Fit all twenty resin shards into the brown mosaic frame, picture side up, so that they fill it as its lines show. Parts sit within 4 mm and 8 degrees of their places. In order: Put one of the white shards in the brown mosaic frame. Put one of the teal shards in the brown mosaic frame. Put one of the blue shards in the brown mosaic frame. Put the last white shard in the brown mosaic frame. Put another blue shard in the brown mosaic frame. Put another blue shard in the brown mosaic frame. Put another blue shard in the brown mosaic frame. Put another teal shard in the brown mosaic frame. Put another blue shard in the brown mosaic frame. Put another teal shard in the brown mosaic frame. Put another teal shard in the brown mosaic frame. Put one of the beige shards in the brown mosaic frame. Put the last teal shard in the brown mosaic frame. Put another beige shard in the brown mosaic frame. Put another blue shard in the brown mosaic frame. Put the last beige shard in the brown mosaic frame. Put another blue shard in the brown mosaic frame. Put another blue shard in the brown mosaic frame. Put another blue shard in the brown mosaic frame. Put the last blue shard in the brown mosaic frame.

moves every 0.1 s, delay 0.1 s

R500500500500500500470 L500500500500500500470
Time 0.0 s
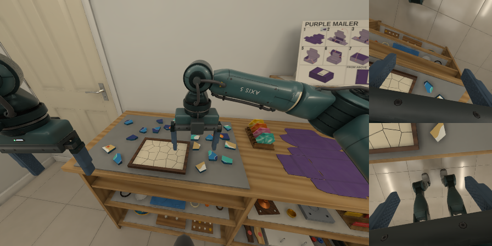C532 R504571328500600501600500501110e576531311 L426565302500600501400500499110e373503248 E500533

R504493499500502500500 L497493498500497500500
R509482497500504500500 L493481496500491500500
R520479493500509500500e519479489 L485480491500481500500
R532486489500515500500e531480483 L475487486500470500500
R540493487500520500500 L468492483500463500500
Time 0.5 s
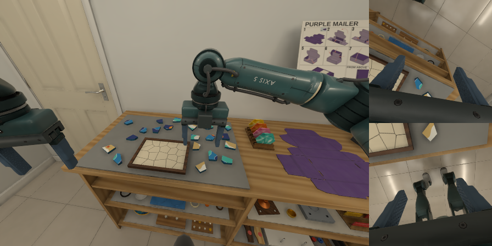C532 R511564326500600501600500490080e580526308 L421559299500600501403501478080e372505243 E500533

R544497485499521500500 L466494481500459501500
R542497486499520499500 L468494482499460501500
R533495489500516499500 L474493486499469501500e487542495
R524493492500511500500 L479493489500477501500e491539504
R520493494499510500500 L482493491500479501500e496522498
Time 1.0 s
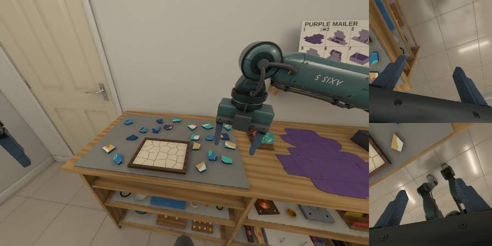C532 R531561319500600501590501457080e600525297 L405555290500600501438501422080e363526234 E500533

R521493493499510499500 L483492491499480501500e501497482
R525492492500511499500 L482491488499478500500e507479468
R535488488500517500500 L476489485500470500500e517461450
R547484484500522500500 L471486483500464500500e529449443
R553482482500524500500 L473486484500466500500e533453454
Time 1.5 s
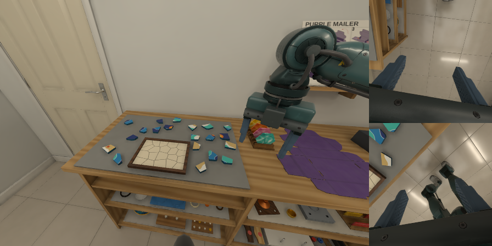C532 R547556314500600500576501435080e611525286 L393550284500600500482500402080e366522220 E500533

R553482483499525500500 L478488488500473500500e526469471
R548484485499524499500 L485493493500482500500e515485485
R544485486500521499500e517502462 L491496496500489500500
R537487488500518499500e512493463 L496498498500495500500
R530490490500514499500e508491468
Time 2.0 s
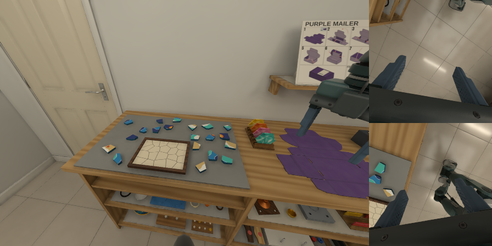C532 R574547305499600501541501409080e625527264 L384545279500600500520500402080e378507205 E500533

R520493493499510500500e504492478
R512496496499506500500e502495487
R506498499e501498494
L500500500
hold
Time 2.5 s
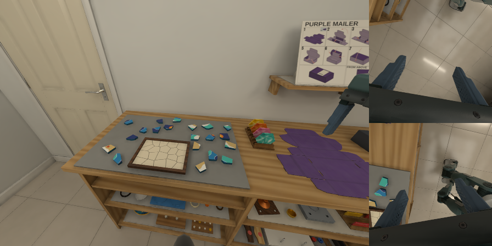C532 R582545302499600500528500404080e627524253 L384545279500600500520500402080e378507205 E500533

hold
hold
B501502495
B504507485
B508513474
B512518463
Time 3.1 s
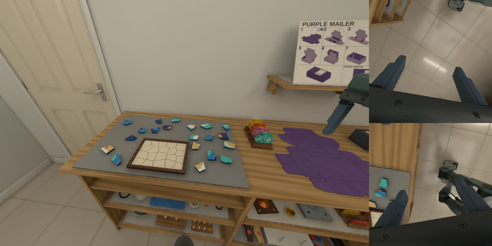C532 R582545302499600500528500404080e627524253 L384544279500600500520500402080e377507206 E500533

B515522453
B517526444
B519529438
L499500500 B521531432
B523533428
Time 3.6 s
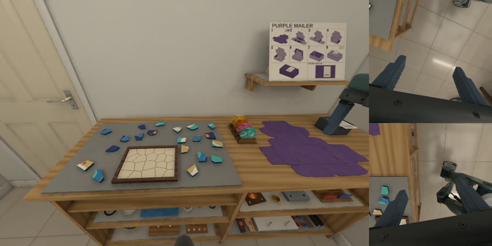C532 R582544302500600500528500404080e626524251 L384544279500600500520500402080e375507210 E500533

B524534426
B524534426
B523533428
B522531431
B520529436
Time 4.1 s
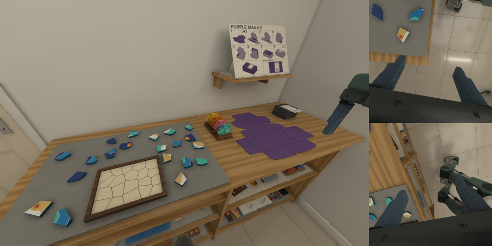C532 R582544302500600500528500404080e626524251 L383544279500600500520500402080e376507210 E500533

B518526443
B515523451
B512519460
B509514470
B506509481
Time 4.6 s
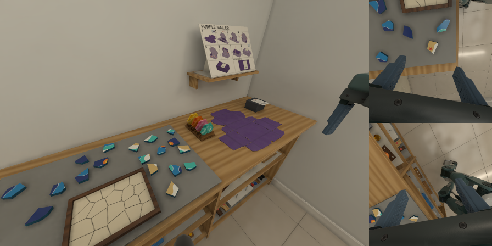C532 R582544302500600500528500404080e627524252 L383545279500600500520500402080e377507207 E500533

B502504492
hold
hold
hold
hold
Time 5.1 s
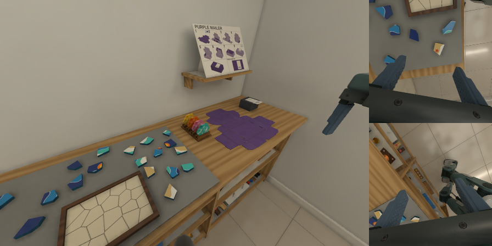C532 R582545302500600500528500404080e627524253 L383544279500600500520500402080e378507205 E500533

hold
hold
E501501
E516512
E541532
E565551
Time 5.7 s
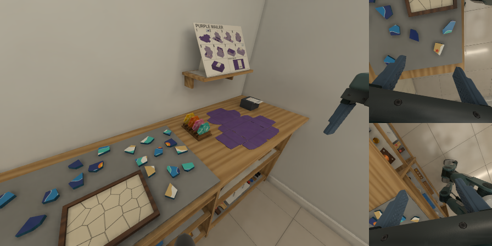C534 R584544299500600500525500403080e628523249 L385544283500600500517500401080e377507210 E502534

E573557
E557545
hold
hold
hold
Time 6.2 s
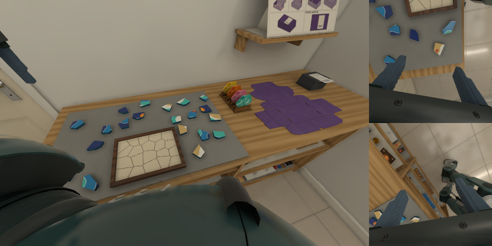C547 R600540274500600500497500400080e627520213 L404540314500600500488500401080e375503246 E518547

hold
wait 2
L500501500
L500505500
L500510500
L499518500500499500500
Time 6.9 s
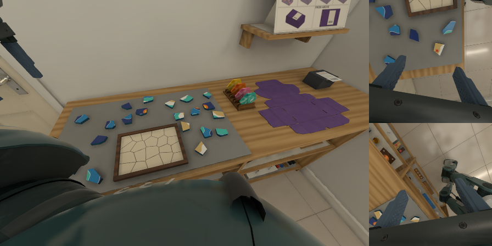C548 R601540272500600500495500400080e627519211 L405541316500600500487500401080e376503248 E519548

L498524499
L498525499
L499522500
L500515500500499500500
L499508500
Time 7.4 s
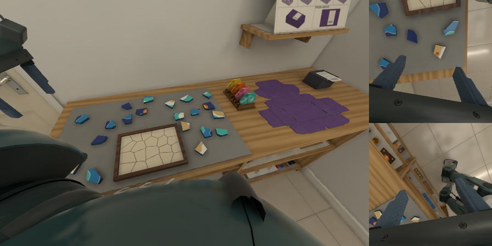C548 R601540272500600500495500400080e627519211 L405553316500600500488500401080e374506247 E519548

L499504500e496509503
Le491519506
Le490523509
Le491523510
L501500500500500500480e493521510
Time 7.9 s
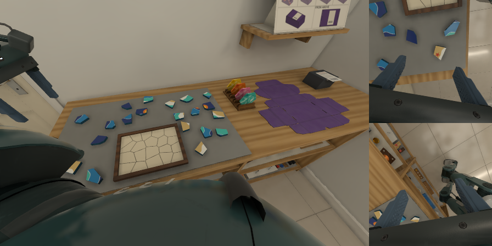C548 R601540272500600500495500400080e627519211 L405555316500600500489500401080e370516250 E519548

L504502504500497500500e497508509
L508506509500492500500
L516512519500482501500
L525518528500474501500
L531522535500468500500
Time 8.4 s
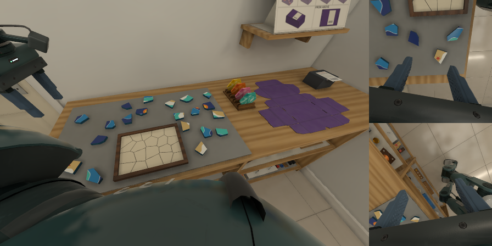C548 R601540272500600500495500400080e627519211 L410559322499600500509500400060e369518263 E519548

L534524539500464500500
L532524538500464500500
L530523535500467500500e519568563
L530523534501467500500e526550551
L535523538501464500500e530529545
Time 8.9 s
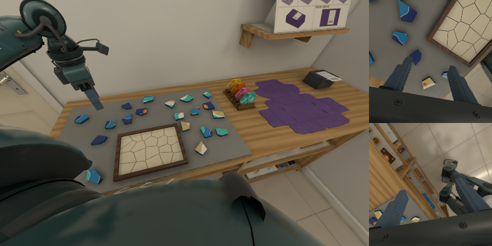C548 R601540272500600500495500400080e627519211 L426571339500600499562499422060e374542291 E519548

L538526541500461500500e532518541
L538527543500460500500e532507537
L537528543501460500500e535509534
L538527543501460500500e540515532
L538527543501460500500
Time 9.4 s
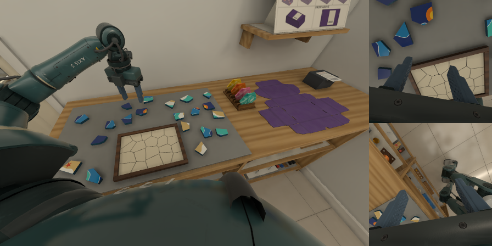C548 R601540272500600500495500400080e627519211 L448587364500600499600500491060e397554318 E519548

L538528544501460500500
L537527543501460500500e547508523
L534525540501463500500e546502520
L530521536501467499500e545501516
L525516530501473499500
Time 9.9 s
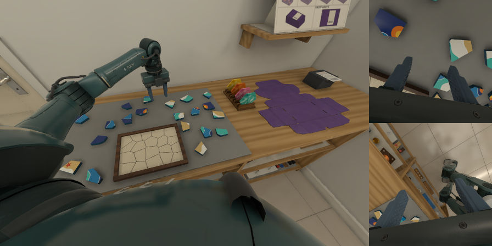C548 R601540272500600500495500400080e627519211 L468602386499600499580501560060e424558330 E519548

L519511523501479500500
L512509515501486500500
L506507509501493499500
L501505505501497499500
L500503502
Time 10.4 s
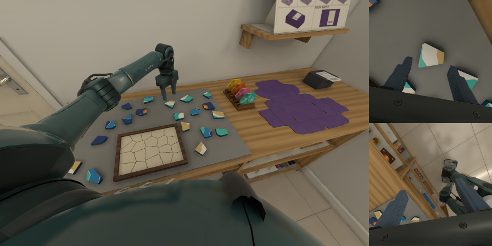C548 R601540272500600500495500400080e627520211 L476608395500600500560500580060e435558332 E519548

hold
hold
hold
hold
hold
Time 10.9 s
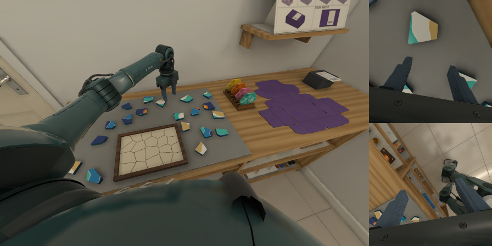C548 R601540272500600500495500400080e627520211 L476608395500600500560500580060e435558332 E519548

L496496501
L490492502
L483493503500499500500
L477497504
L477501505
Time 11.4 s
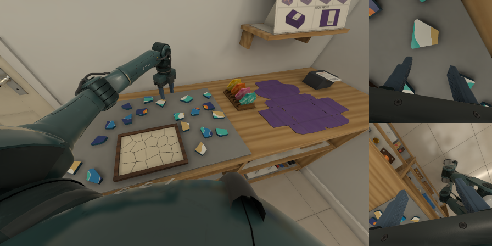C548 R601540272500600500495500400080e627520211 L472606396500600500559500581060e432557332 E519548

L481504504
L486505503
L492505502500499500500
L496504501
hold
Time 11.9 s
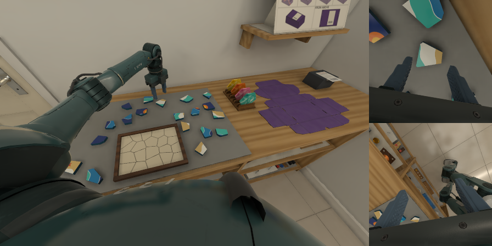C548 R601540272500600500495500400080e627520211 L462608398500600500558500581060e428557331 E519548

L500501500
hold
hold
hold
L503509499
L505518497500501500500
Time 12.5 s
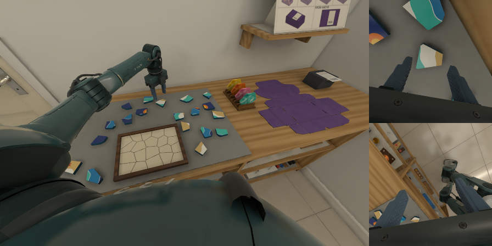C548 R601540272500600500495500400080e627520211 L462609398500600500558500581060e428557331 E519548

L506520497
L505517497
L503513498
L501510500
L500506501
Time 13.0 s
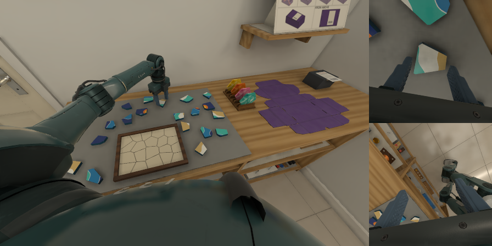C548 R601540272500600500495500400080e627520211 L464618397500600500559500581060e429562330 E519548

L500503500
hold
hold
L500500500500500501485
hold
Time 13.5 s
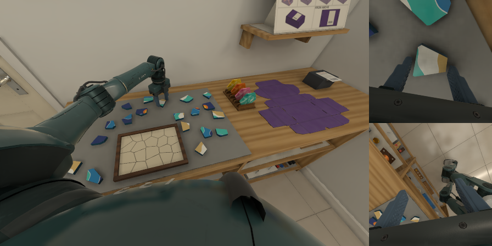C548 R601540272500600500495500400080e627520211 L464619397499600500559500581058e429562330 E519548

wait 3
L500500500500500500492
hold
hold
L500491500
L500482499500501500500
L500478494500506500500
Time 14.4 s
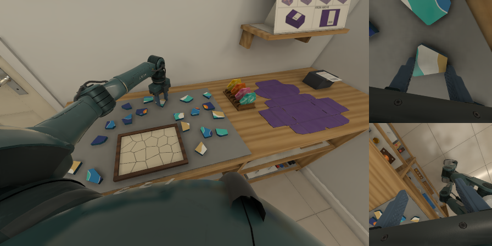C548 R601540272500600500495500400080e627520211 L465617397499600500559500581051e429560331 E519548

L502480485499512500500
L503485471499522500500
L505492459500533500500
L506498448500541500500
L507500442499546500500
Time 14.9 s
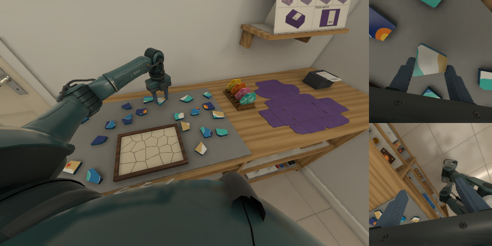C548 R601540272500600500495500400080e627520211 L466608385499600501582500557051e418561328 E519548

L508501439499549500500
L508501439499550500500
L508502439499550500500
L508502439498549500500
L508501439498549500500
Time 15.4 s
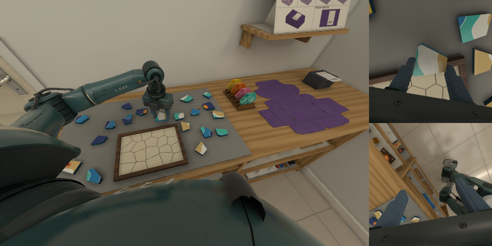C548 R601540272499600500495500400080e627520211 L471608350500600501592501460051e402562319 E519548

L507501440499548500500
L507501444499546500500
L506501449499542500500
L506503458498534500500
L504504468498526500500
